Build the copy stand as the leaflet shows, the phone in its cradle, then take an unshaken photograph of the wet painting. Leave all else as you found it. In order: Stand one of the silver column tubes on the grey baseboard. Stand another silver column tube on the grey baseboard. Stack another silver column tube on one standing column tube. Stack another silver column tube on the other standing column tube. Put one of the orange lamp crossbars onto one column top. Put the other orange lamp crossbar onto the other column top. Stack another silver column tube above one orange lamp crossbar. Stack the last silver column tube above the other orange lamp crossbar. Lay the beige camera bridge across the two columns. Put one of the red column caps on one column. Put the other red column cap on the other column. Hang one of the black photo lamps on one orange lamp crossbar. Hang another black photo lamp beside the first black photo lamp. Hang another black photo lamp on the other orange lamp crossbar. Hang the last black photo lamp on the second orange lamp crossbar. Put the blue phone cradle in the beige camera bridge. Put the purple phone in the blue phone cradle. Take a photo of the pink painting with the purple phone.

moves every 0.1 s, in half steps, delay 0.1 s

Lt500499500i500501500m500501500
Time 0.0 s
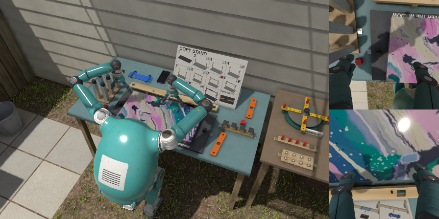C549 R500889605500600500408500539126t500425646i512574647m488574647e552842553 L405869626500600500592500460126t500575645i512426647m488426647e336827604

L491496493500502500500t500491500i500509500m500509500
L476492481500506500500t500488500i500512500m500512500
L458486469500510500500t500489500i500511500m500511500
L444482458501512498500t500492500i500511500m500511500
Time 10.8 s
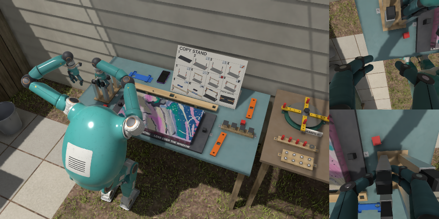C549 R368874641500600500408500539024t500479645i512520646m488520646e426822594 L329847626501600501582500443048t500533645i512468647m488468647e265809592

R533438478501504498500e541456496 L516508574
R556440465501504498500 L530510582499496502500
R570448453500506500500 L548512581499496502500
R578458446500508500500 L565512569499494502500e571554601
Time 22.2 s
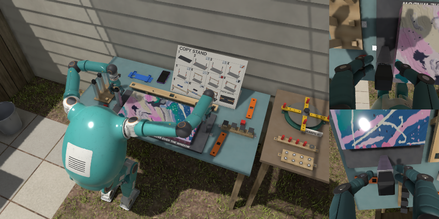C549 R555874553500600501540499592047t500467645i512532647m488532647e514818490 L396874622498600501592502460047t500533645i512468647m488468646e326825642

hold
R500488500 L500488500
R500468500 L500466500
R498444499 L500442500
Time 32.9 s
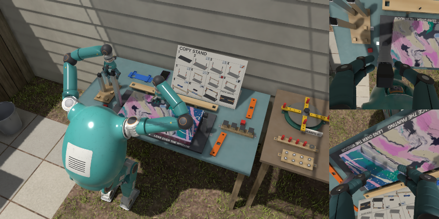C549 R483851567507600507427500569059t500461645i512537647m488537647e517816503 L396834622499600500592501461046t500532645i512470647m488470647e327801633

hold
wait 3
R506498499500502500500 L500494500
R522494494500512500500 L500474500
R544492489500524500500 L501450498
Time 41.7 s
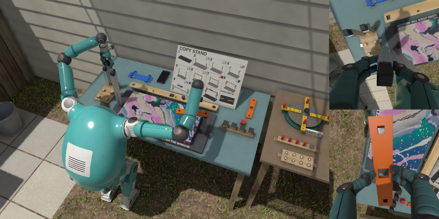C549 R529846548492600500503501600034t500473645i512524646m488524646e510815482 L387826644501600502576500435024t500522645i512481646m488481646e319796630

R401512545502450491500
R403510546505450491500
R413508543505452494500
R423502536504456495500
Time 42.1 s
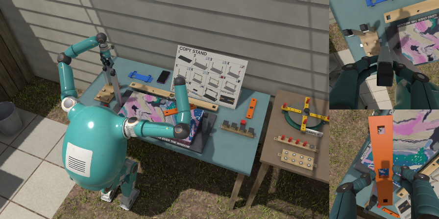C549 R508849557500600500466500594034t500473645i512524646m488524646e512816487 L387826644501600502576500435024t500522645i512481646m488481646e319796630

R433496534502458497500
R438492533502460497500
R449490529501466498500
R461490520503474500500
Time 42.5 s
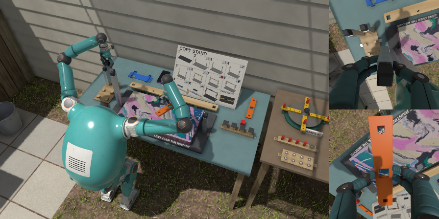C549 R494849563504600502441501581034t500473645i512524646m488524646e516816497 L387826644501600502576500435024t500522645i512481646m488481646e319796630

R479494511502486501500
hold
hold
hold
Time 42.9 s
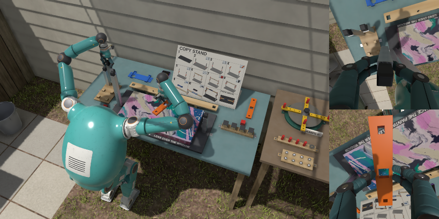C549 R487848567504600504429500570034t500473645i512524646m488524646e517817503 L387826644501600502576500435024t500522645i512481646m488481646e319796630

hold
hold
B500498500
B501496500
B501493500
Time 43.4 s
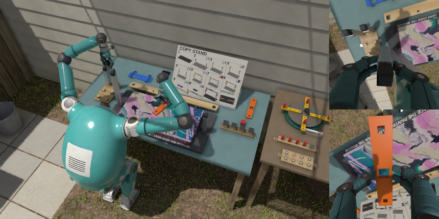C549 R488848567503600504429500570034t500473645i512524646m488524646e517817503 L387826644501600502576500435024t500522645i512481646m488481646e319796630

B502490500
B502487500
B503485500
B503482500
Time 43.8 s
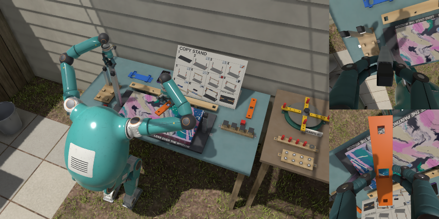C549 R492848566503600504429500571034t500473645i512524646m488524646e521817502 L392826643501600502576500435024t500522645i512481646m488481646e323796629

B504479500
B504477500
B505475500
B505473500
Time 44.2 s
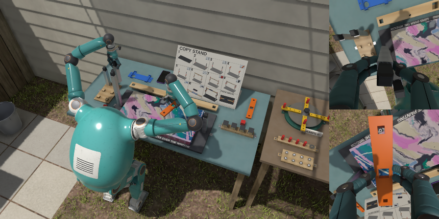C549 R500848564503600504429500571034t500473645i512524646m488524646e530817500 L400826641501600502576500435024t500522645i512481646m488481646e332796627

B505470500
B505468500
B506467500
B507465500
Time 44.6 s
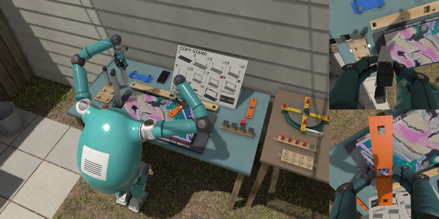C549 R514848561503600504429500571034t500473645i512524646m488524646e542817497 L414826638501600502576500435024t500522645i512481646m488481646e344796624

B507464500
B506463500
L501498498 B506462500
B507461500
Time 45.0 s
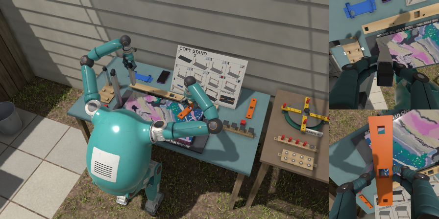C549 R530848557503600504429500571034t500473645i512524646m488524646e558817494 L429826634501600502576500435024t500522645i512481646m488481646e359796620

B508460500
B508460500
B507460500
B507460500
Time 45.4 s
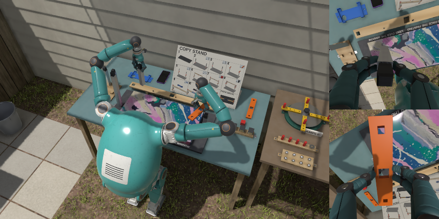C549 R547848553503600504429500571034t500473645i512524646m488524646e574817490 L447826630501600502576500435024t500522645i512481646m488481646e376796616

B507460500
B507460500
B507461500
B507462500
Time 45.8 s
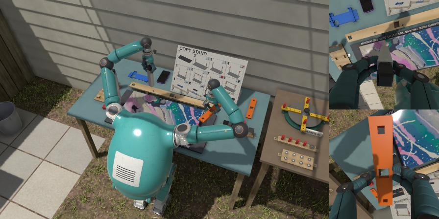C549 R564848549503600504429500571034t500473645i512524646m488524646e591817485 L463826626501600502576500435024t500522645i512481646m488481646e393796612

B506463500
B506464500
B506465500
B506467500
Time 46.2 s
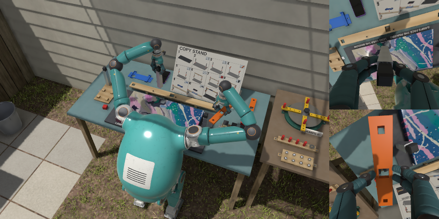C549 R579848545503600504429500571034t500473645i512524646m488524646e607817482 L479826622501600502576500435024t500522645i512481646m488481646e409796608

B506469500
B505471499
B505473500
B504475500
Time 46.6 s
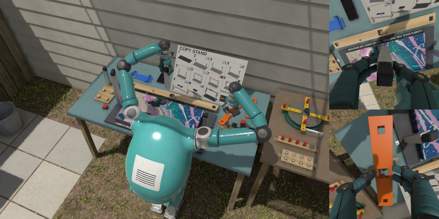C549 R591848543503600504429500571034t500473645i512524646m488524646e621817478 L491826620501600502576500435024t500522645i512481646m488481646e423796605

B504478500
B504481500
B503483500
B502485500
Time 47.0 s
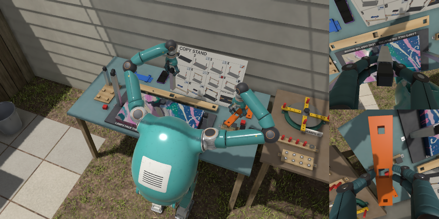C549 R601848540503600504429500571034t500473645i512524646m488524646e630817476 L500826617501600502576500435024t500522645i512481646m488481646e432796603

B502488500
B502491500
B501494500
hold
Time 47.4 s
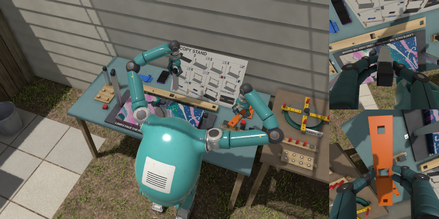C549 R606848539503600504429500571034t500473645i512524646m488524646e636817475 L506826616501600502576500435024t500522645i512481646m488481646e438796602

hold
hold
hold
hold
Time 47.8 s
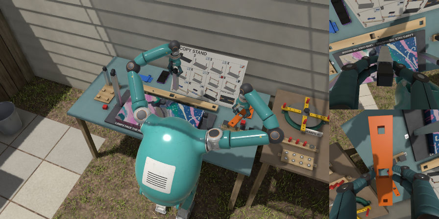C549 R606848539503600504429500571034t500473645i512524646m488524646e636817475 L506826616501600502576500435024t500522645i512481646m488481646e438796601

hold
hold
L512498481500512500500
L527494463500526500500
L544492441501540498500
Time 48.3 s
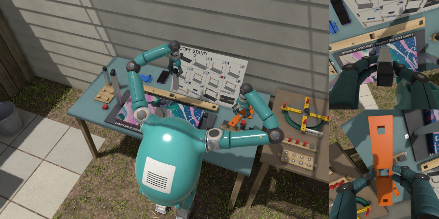C549 R607848539503600504429500571034t500473645i512524646m488524646e636817475 L506826616501600502575500434024t500522645i512481646m488481646e439796601

L552492427500548497500
L557492418500552500500
L557492415499554502500e559482493
L555492416499552502500e557480489
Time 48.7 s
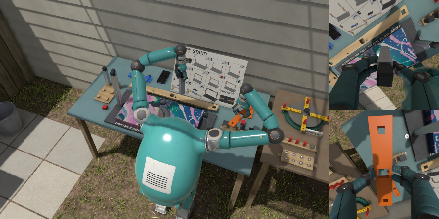C549 R607848539503600504429500571034t500473645i512524646m488524646e636817475 L517824600502600502547500412024t500522645i512481646m488481646e447794602

L550492423499548502500e555484488
L543494432500540500500
L540496440498536499500
L542494434499542502500
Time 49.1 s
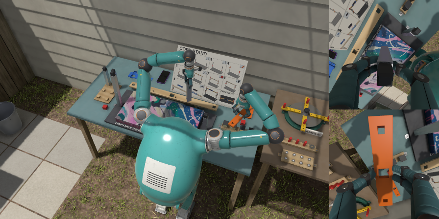C549 R607848539503600503429500571034t500473645i512524646m488524646e636817475 L528823583501600501514501401024t500522645i512481646m488481646e460791599

L550492423499548502500
L554492418500550500500
L552494424500546500500e566488468
L538494441500536500500
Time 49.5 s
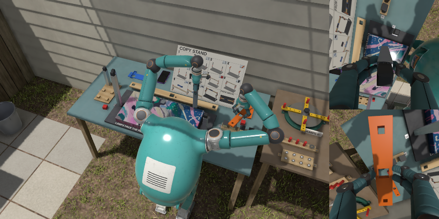C549 R607848539503600504429500571034t500473645i512524646m488524646e636817475 L538822568501600500480500402024t500522645i512481646m488481646e474789595

L526496460500526500500
L512498481500514500500
hold
L500498500
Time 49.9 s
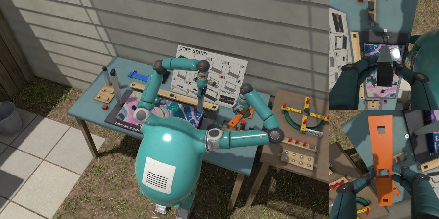C549 R607848539503600504429500571034t500473645i512524646m488524646e636817475 L545821558500600500461500408024t500522645i512481646m488481646e482788590

hold
L500500500
hold
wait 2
L516500492
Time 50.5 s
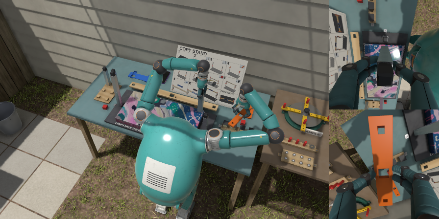C549 R607848539503600504429500571034t500473645i512524646m488524646e636817475 L545821559500600500461500408024t500522645i512481646m488481646e482788590

L534502483
L543506478
L542508479
L528512487
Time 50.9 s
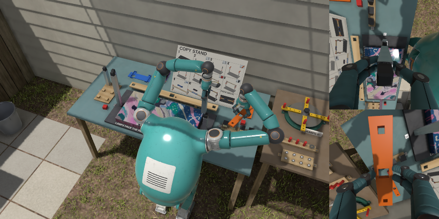C549 R607848539503600504429500571034t500473645i512524646m488524646e636817475 L552822555500600500461500408024t500522645i512481646m488481646e488788587

L512518494
L504522498
L500520500
L500512500
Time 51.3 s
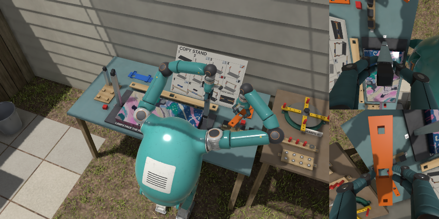C549 R607848539503600504429500571034t500473645i512524646m488524646e636817475 L555826554500600500461500408024t500522645i512481646m488481646e491790586

hold
hold
L500514500
L500528500e497506508
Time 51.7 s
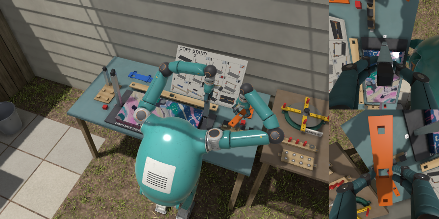C549 R607848539503600504429500571034t500473645i512524646m488524646e636817475 L555827554500600500461500408024t500522645i512481646m488481646e491790587

L500532500
L500526500
L500516500
hold
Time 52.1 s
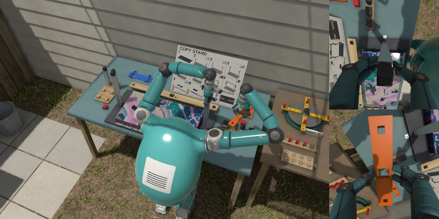C549 R607848539503600504429500571034t500473645i512524646m488524646e636817475 L555833554500600500461500408024t500522644i512481646m488481646e491792589

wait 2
L500504500t500486495i500510497m500510497
Lt500500501i500501500m500501500
Lt500502500i500499500m500499500
Lt500503500i500498500m500498500
Lt500503499i500496500m500496500
Lt500508500i500490500m500490500
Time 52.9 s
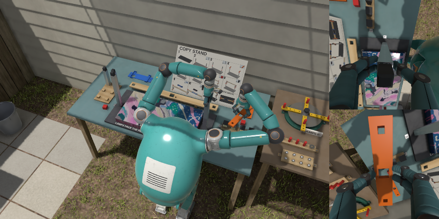C549 R607848539503600504429500571034t500473645i512524646m488524646e636817475 L555834554500600500461500408029t500525645i512479646m488479646e491792589

Lt500508500i500490500m500490500
Lt500505501
hold
Lt500501500
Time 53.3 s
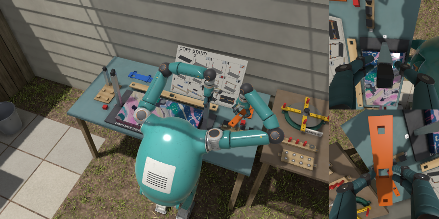C549 R607848539503600504429500571034t500473645i512524646m488524646e636817475 L554834554500600500461500408045t500532645i512470646m488470646e491793589

Lt500501500
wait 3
R493490505500498500500 L500488500
R485476513500496500500 L500466500
R473462522499494502500 L497446500500498500500
R463452527499492502500 L496434502
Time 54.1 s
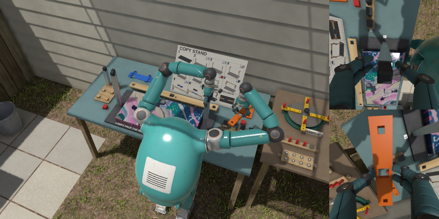C549 R605845540503600504428500570034t500473645i512524646m488524646e637817478 L555830554500600500461500408048t500533645i512469646m488468646e491791588

R458444531497492500500e495474575 L489432504500494500500
R451438533497490500500e482450565 L462448516498478499500
R442434536498488503500e472436559 L433464531500460497500
R433436537496486505500e466436560 L420482537500454497500
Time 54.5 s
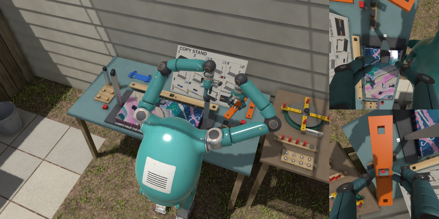C549 R598836545503600502425500566034t500473645i512524646m488524646e636811493 L553818555500600500465500406048t500533645i512468646m488468646e488786585

R429436536498486503500e459436559 L424494535498454499500
R427440534498486503500e453440560 L428504533498456499500e417494524
R423444534498486503500e450444560 L427510532501456498500e414496519
R418452533496486502500e446452562 L418516533501452498500e406502520
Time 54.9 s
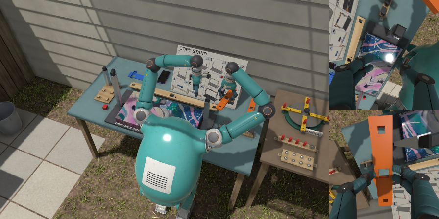C549 R584822553500600500418500558034t500473645i512524646m488524646e627798506 L537815562502600500497500400048t500533645i512468646m488468646e470784592

R416458533499488502500e443458562 L411526539500446497500e397512521
R414470535500488500500e443464557 L408532542500446497500
R414482532503486500500 L410536544501446498500e402536522
R426498526504488498500 L411538545501448498500e405544517
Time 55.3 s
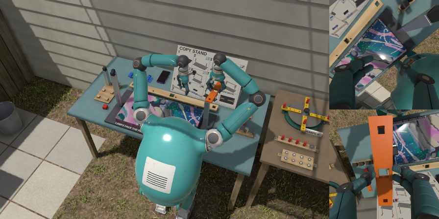C549 R564811561499600498413500549034t500473645i512524646m488524646e615788520 L516821571505600502538500408048t500533645i512468646m488468646e448786596

R443510521504490498500 L413540546501448498500e402542505
R459520516503492500500 L414542545501448498500e399538492
R470522512502492501500 L414542545501450498500e404538483
R482514506 L416544546502452501500e409542480
